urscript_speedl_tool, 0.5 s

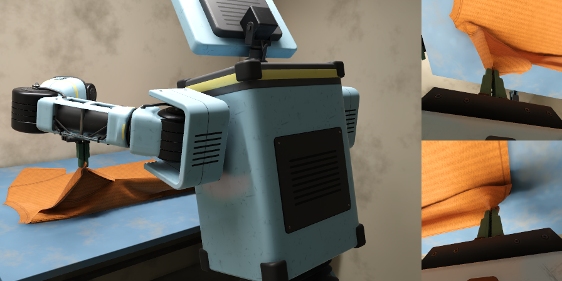R -2 560 1533, 8 99 -12, 77 2 64, 3. L -352 445 1226, 5 99 -8, 77 1 63, 4. Base. Camera 1437, 2 27 96, 100 -8 0

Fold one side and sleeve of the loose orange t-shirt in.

speedl(in_tool([0.013, 0.000, 0.035, 0.00, -0.06, 0.00]), a=5) # right
rq_move(253) # right
speedl(in_tool([0.043, 0.000, 0.107, 0.00, 0.00, 0.00]), a=5) # left
rq_move(252) # left
set_base([0.000, 0.000, 0.000])
